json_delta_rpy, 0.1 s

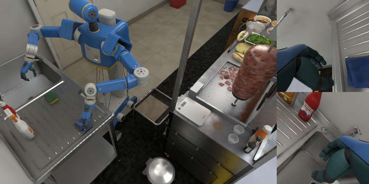R 527 -290 1012, 0 -1 -100, 99 -17 0, 42, tips 15 18 124, 21 75 125, 4 75 126. L 586 339 995, -1 -1 -100, -94 -34 1, 41, tips 15 -19 124, 21 -75 125, 4 -75 125. Base. Camera 945 940 2026, -54 -34 -77, -52 85 -1

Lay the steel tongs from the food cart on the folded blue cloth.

{"right": {"position": {"x": -0.4, "y": 0.3, "z": 0.3}, "grip": 0.44}, "left": {"position": {"x": -0.5, "y": 0.2, "z": 0.2}}, "base": {"forward": -14.7, "left": -5.7, "turn_left": 0.5}}
